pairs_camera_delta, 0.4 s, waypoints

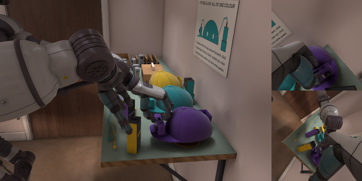R -29 72 671, 43 81 39, -10 -39 92, 119, tips 21 -14 152, 30 130 154, 6 130 155. L 92 109 922, 23 89 40, -97 24 3, 28, tips 21 -37 151, 27 -85 154, 5 -85 155. Base. Camera 573, 0 -92 -39

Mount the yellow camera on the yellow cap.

R: position x=-1 y=+0 z=+0 | L: position x=-12 y=-60 z=+2 rotation rx=-0.1 ry=-0.8 rz=+0.1 grip=+13 thumb thumb_x=+0 thumb_y=+10 thumb_z=+2 index index_x=+2 index_y=-5 index_z=+0 middle middle_x=+1 middle_y=-5 middle_z=+0 | base forward=+0 left=+0 turn_left=+0.0
